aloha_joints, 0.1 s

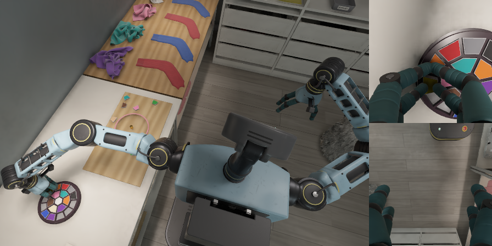R joints 105 52 -72 106 -71 115 150, 412 -212 1091, 0 0 -100, 0 100 0, 112, tips 19 -66 131, 19 66 131, -19 66 131, -19 -66 131. L joints 129 85 75 56 -105 -77 -72, -119 720 820, 7 -3 -100, -39 -92 0, 0, tips 19 6 128, 19 -4 128, -19 -11 130, -19 11 130. Torso joints 630. Base. Camera -174 102 1791, 49 12 -86, 28 -96 2
[2.252, 1.477, 1.304, 0.974, -1.833, -1.346, -1.250, 0.00, 0.019, 0.006, 0.128, 0.019, -0.004, 0.128, -0.019, -0.011, 0.130, -0.019, 0.011, 0.130, 1.828, 0.905, -1.260, 1.855, -1.247, 2.008, 2.618, 1.00, 0.019, -0.066, 0.131, 0.019, 0.066, 0.131, -0.019, 0.066, 0.131, -0.019, -0.066, 0.131, 0.630, 0.000, 0.000, 0.000]

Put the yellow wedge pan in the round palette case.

[2.257, 1.487, 1.314, 0.965, -1.842, -1.333, -1.247, 0.00, 0.019, -0.011, 0.118, 0.019, 0.021, 0.110, -0.019, 0.021, 0.109, -0.019, -0.021, 0.109, 1.829, 0.905, -1.260, 1.855, -1.247, 2.008, 2.619, 1.00, 0.019, -0.066, 0.131, 0.019, 0.066, 0.131, -0.019, 0.066, 0.131, -0.019, -0.066, 0.131, 0.630, 0.000, 0.000, 0.000]
